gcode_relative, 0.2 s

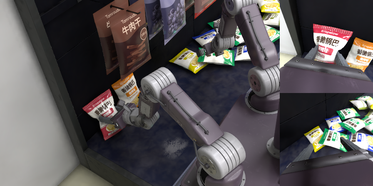R 433 -492 154, 51 -52 -69, -63 -77 11, 110. L 648 47 121, 91 -8 -41, -9 -100 0, 62. Camera -233 818 1255, 49 -56 -67, -82 -55 -14

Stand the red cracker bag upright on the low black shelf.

T2 G91 G1 X19.3 Y-1.4 Z-6.6 A-0.2 B-1.2 C-0.3 S61.3
